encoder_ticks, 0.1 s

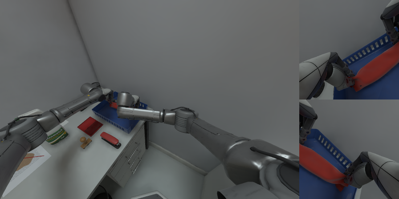R joints 54 14 -65 78 13 -94 97, 715 -13 801, 6 -3 -100, 87 -49 7, 0, tips 17 42 135, 27 56 136, 6 54 134, -11 51 132. L joints 58 36 -63 69 60 -40 13, 817 158 801, 6 -4 -100, -84 54 -7, 0, tips 16 -37 135, 25 -53 135, 4 -55 137, -11 -52 132. Torso joints 708. Base. Head -11 43. Camera 139 -15 1411, 71 -15 -68, -20 -98 0
2665,2202,1307,2934,2200,984,3153,0,17,42,135,27,56,136,6,54,134,-11,51,132,2706,2454,1332,2830,2729,1595,2199,0,16,-37,135,25,-53,135,4,-55,137,-11,-52,132,708,0,0,2048,1918,2536

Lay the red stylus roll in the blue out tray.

2654,2194,1301,2936,2189,980,3163,0,21,72,121,21,36,127,6,47,131,-11,52,132,2689,2466,1334,2850,2718,1599,2206,0,20,-71,120,20,-36,127,5,-43,131,-11,-52,132,708,0,0,2048,1917,2536
